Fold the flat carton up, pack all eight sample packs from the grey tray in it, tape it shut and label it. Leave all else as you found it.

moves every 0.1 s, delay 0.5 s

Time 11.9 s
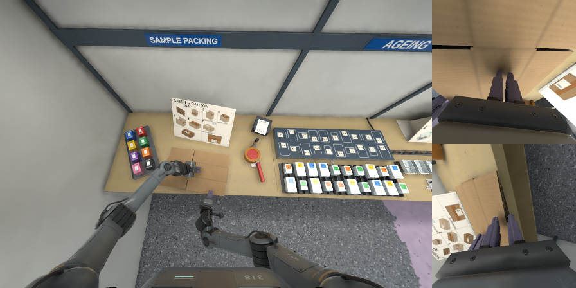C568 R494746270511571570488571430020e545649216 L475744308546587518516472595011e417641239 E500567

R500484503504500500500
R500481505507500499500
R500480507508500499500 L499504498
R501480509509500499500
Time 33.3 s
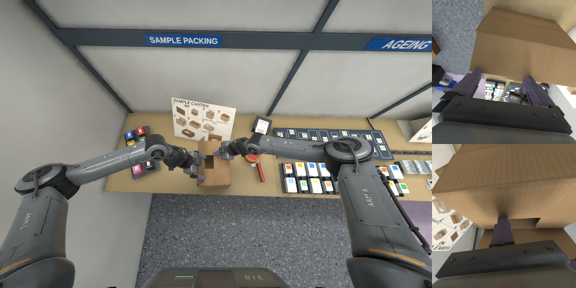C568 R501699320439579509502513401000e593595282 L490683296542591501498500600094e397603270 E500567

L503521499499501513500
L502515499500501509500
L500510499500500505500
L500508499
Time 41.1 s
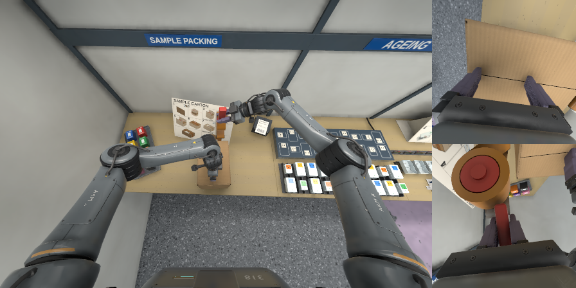C568 R501658353418556506502513401026e587600282 L499702296500600500498500600094e432606282 E500567

R485514491501500500500
R487511487
R495504486
R500500486e515504495
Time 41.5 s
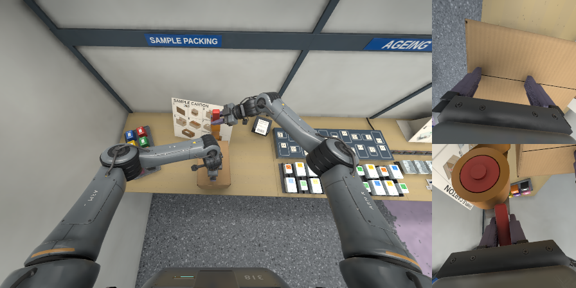C568 R498660353418557506502514401026e586600282 L499702296500600500498500600094e432606282 E500567

R500498487
R501490490
R501482493
R501477495
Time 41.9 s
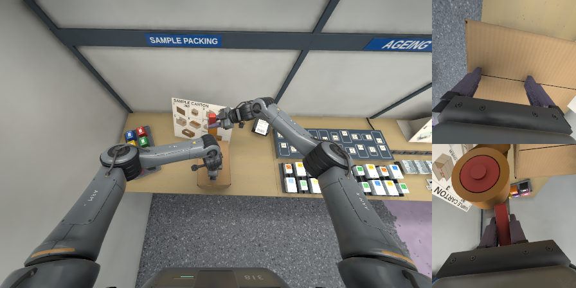C568 R493664349418557506502514401026e586604280 L499702296500600500498500600094e432606282 E500567

R500476495496499500500
R500479494
R500484490
R500492482
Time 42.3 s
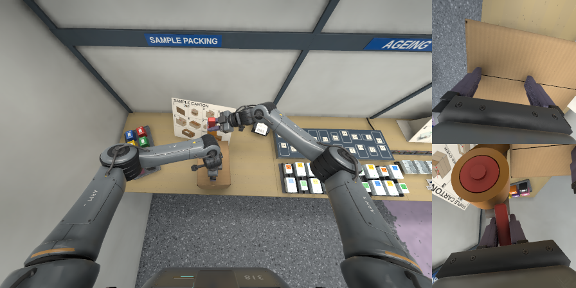C568 R493661345418556509502518402026e592604278 L499701296500600500498500600094e432606282 E500567

R501499476
R501503468
R502504467 L500503499
R501504478 L500498499
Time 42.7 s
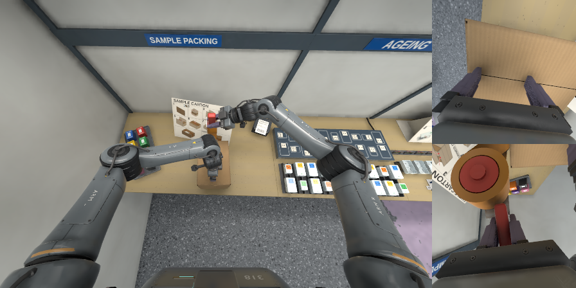C568 R493651344418557508502517402026e595601278 L499701296500600500498500600094e432606282 E500567

R501504491 L497491500500500499500e493491504
R501504497 L483487507501500493500e466487500
R500504496 L467489514500499487500e439490490
R499504492501500500500 L459497516500499484500e431495480
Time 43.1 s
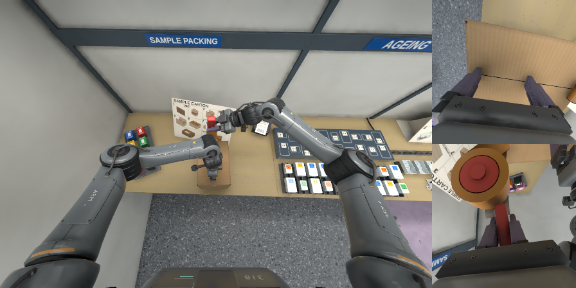C568 R493649334418557507503515401026e602604273 L499701296500600500498500600094e432606282 E500567

R500504488 L462505516500500483500e440498475
R501504485501500500500 L474511510500500488500
R501505480503500500500 L486512506501500494500
R503506461508500500500 L496509502500500497500
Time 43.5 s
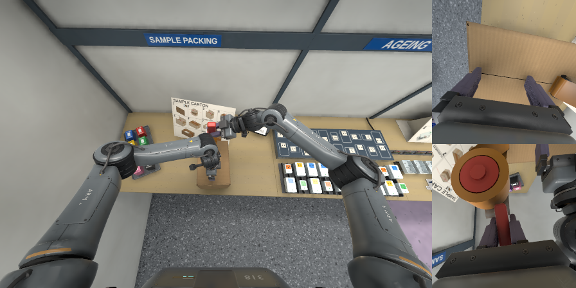C568 R494649330418556506503515401026e603605272 L494698298507600500498500600094e418603281 E500567

R503507441512500500500 L498507500
R503509429513499500500e533512460
R502510426513499501500e529511458
R502512426513499501500e525512455
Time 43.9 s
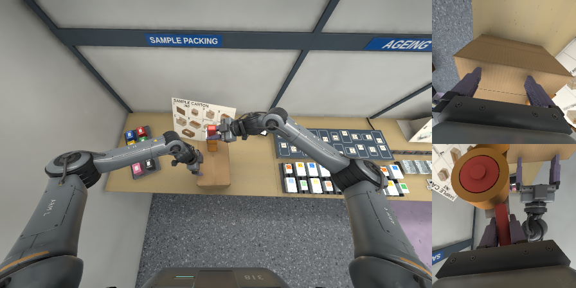C568 R493649325418556508503518402026e608607268 L480700304526596501498500600094e401603273 E500567

R502513426513499500500e520513452
R502515428512499500500e515514449
R501516432512499501500e510514448
R501517437511500501500e505513450
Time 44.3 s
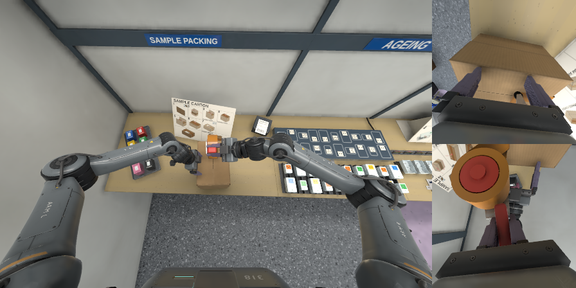C568 R495651300418553521502539408026e622612251 L480700304528596500498500600094e400603273 E500567

R502517442509500500500
R502514453505499499500
R501512464502499499500
R500512478
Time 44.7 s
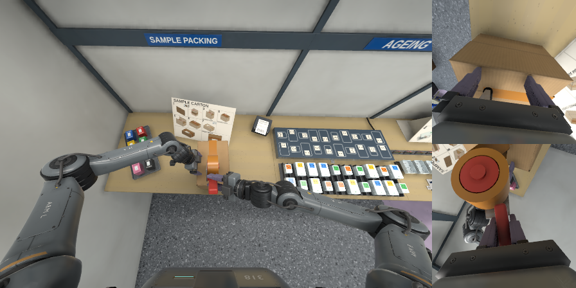C568 R495655269417545532502561421026e629618228 L480700304528596500498500600094e400603273 E500567

R500513489
R499506506
R500506512
R500510510
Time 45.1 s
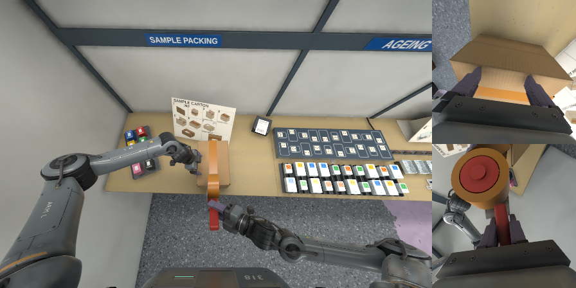C568 R496660248417538540502574433026e629621211 L480700304528596500498500600094e400603273 E500567

R501515508
R500518506
R501516503
R503504494502501500500
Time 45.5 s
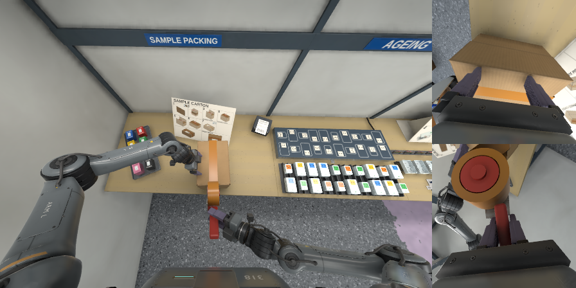C568 R496664245417541538502571430026e628622212 L480700304528596500498500600094e400603273 E500567

R505491486498501500500
R504491486497500500500
hold
hold
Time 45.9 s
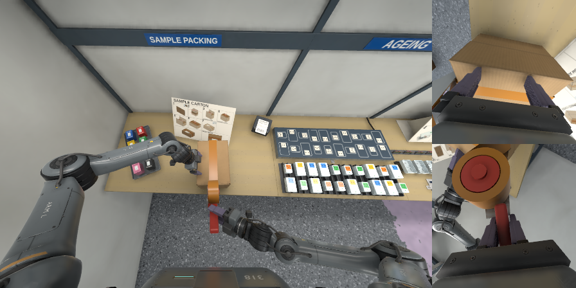C568 R496672247417541537502569428026e627624213 L480700304528596500498500600094e400603273 E500567

hold
R522498500
R544497500502500501500
R555497501503500500500
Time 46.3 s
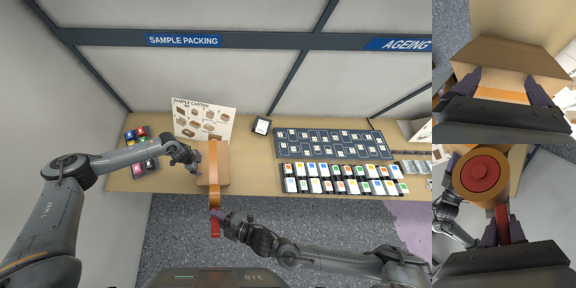C568 R497670242417543537502567426026e629622210 L480700304528596500498500600094e400603273 E500567

R553498501504500500500
R553502505505498498500
R554507510506497494500
R548515521508494487500
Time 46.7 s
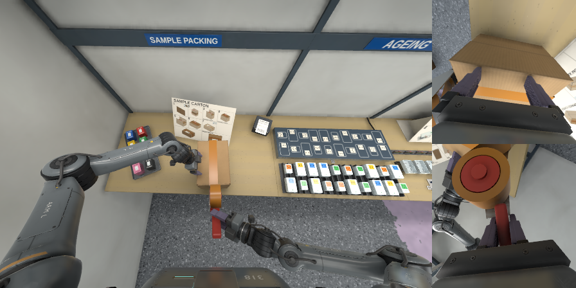C568 R504670242417542537502568426026e635613210 L480700304528596500498500600094e401603273 E500567

R540524530511491482500
R531528537513490479500
R525529537513490478500
R522529538513489477500
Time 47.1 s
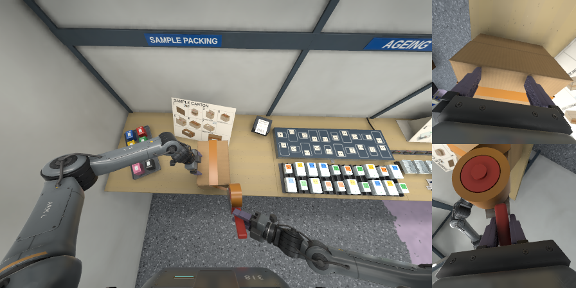C568 R528670244417542537505571430026e645592209 L480700304529596500498500600094e400603273 E500567

R522528538513489477500
R522528538514489478500e493515517
R523528538514490478500e491517517
R523527538513490477500
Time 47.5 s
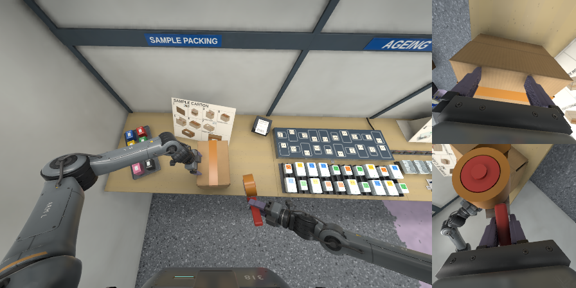C568 R544681257427559534534575444026e646589213 L480700304528596500498500600094e400603273 E500567

R522527537513489477500
R522527539513489478500
R523527539513490478500
R523526539513490477500
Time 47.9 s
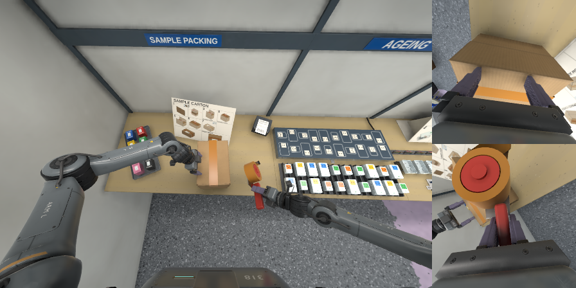C568 R554695274444575535567566466026e643596220 L480700304528596500498500600094e400603273 E500567

R523526538513489478500
R521530536513490479500
R519534532511492481500
R512538522508494488500
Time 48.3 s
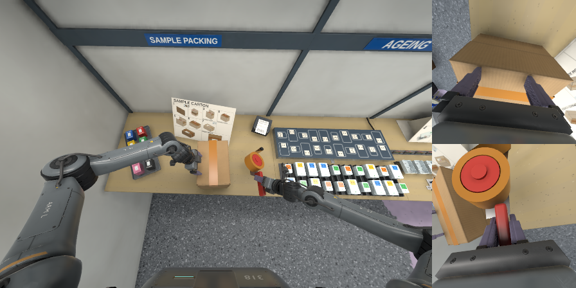C568 R564708291465584542590542490026e637605227 L480700304528596500498500600094e400603273 E500567

R508541512506497493500
R503542503
R500540499502500500500
R501529499
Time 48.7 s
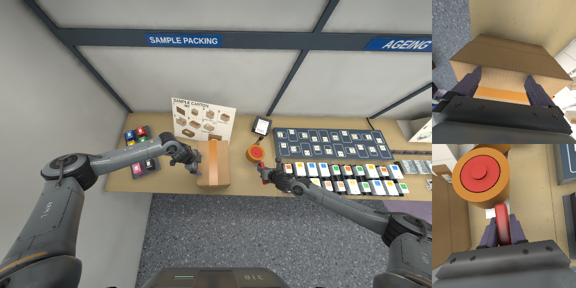C568 R573721308486584553599510510026e628616234 L480700304528596500498500600094e400603273 E500567

R501518499500500501524
R501508499
R500503498
hold
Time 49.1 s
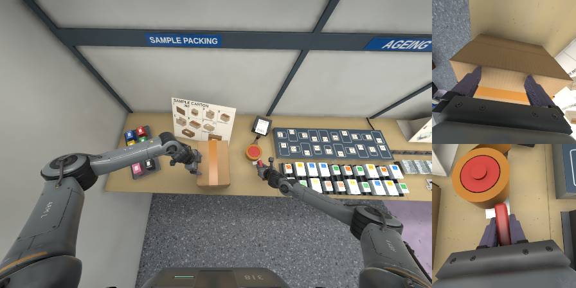C568 R576740313492582557599500515026e616627237 L480700304528596500498500600094e400603273 E500567

hold
hold
hold
hold
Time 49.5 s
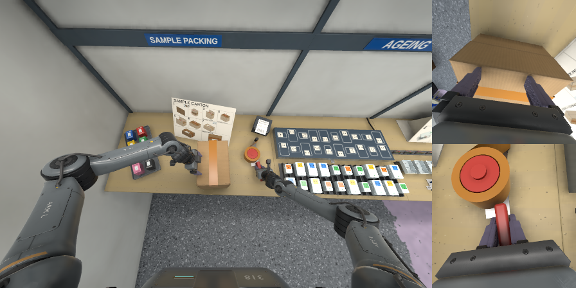C568 R576747313491582557599500515026e613630238 L480700304528596500498500600094e400603273 E500567

R502481487499501500500 L497498500500500499500
R501462476497502502508e537473489 L494489500500500497500
R494459481491507508500 L496482500500500496500
R481462494484513515516 L493481502500499496500
R473465502479515518500 L486487504500499492500
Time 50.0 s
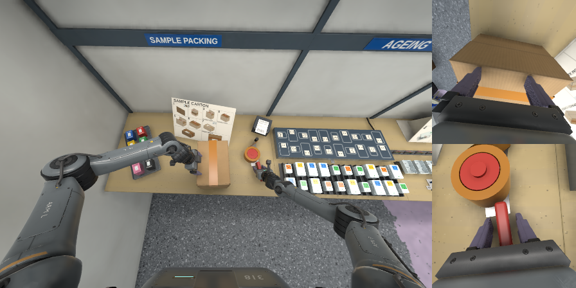C568 R576747313491582557599500515050e613630238 L480700304528596500498500600094e400603273 E500567

R473469505478516518524 L481496503501500488500
R472470505477517519500 L477500502501500486500
R471470505476517519508 L477499503500500485500
R472469506476516519500 L479500504500500485500
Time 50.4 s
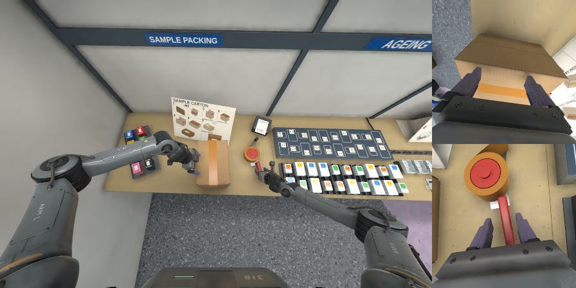C568 R573732305488586549599510506050e625619235 L478695304533595501498500600094e394600270 E500567

R471469506477516519508 L481502504501500486500
R471469506477517519500 L482503503501500486500
R471471506477517519503 L484502503500500485500
R473478505477516519500 L491504503500500485500
